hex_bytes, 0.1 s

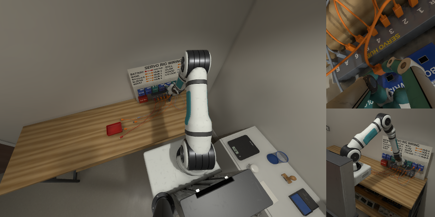R 66 798 757, -22 75 62, -25 -66 71, 36, tips 0 28 100, 14 -2 146, 16 20 108, -16 18 106, -12 -2 146. Camera 950, 0 83 56, 100 0 0

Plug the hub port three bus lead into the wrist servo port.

8008117ED800800800C5F800800800800800800800800800800800800800800800
